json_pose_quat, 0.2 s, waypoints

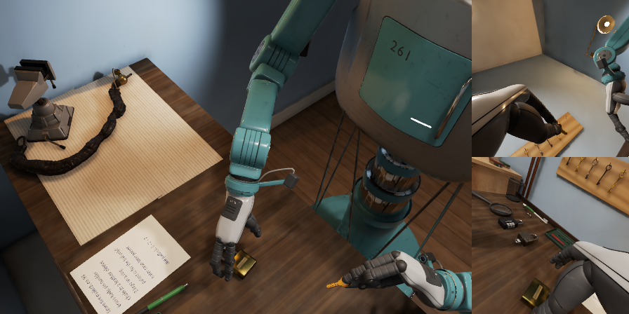R 505 -36 59, -4 23 -97, 96 27 2, 96, tips 15 -10 124, 21 104 125, 4 104 126. L 437 159 178, 79 -53 -32, -18 29 -94, 0, tips 16 -43 124, 16 -53 125, 6 -45 63. Camera 743 241 808, -40 -50 -77, -78 63 0
{"right": {"position": [0.505, -0.036, 0.059], "rotation": [0.085, -0.600, -0.792, -0.079], "gripper": 0.096, "thumb": [0.015, -0.010, 0.124], "index": [0.021, 0.104, 0.125], "middle": [0.004, 0.104, 0.126]}, "left": {"position": [0.437, 0.159, 0.178], "rotation": [0.313, -0.331, 0.741, -0.494], "gripper": 0.000, "thumb": [0.016, -0.043, 0.124], "index": [0.016, -0.053, 0.125], "middle": [0.006, -0.045, 0.063]}}

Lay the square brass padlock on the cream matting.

{"right": {"position": [0.505, -0.035, 0.055], "rotation": [0.067, -0.624, -0.776, -0.056]}, "left": {"thumb": [0.022, -0.066, 0.113], "index": [0.021, -0.030, 0.114]}}
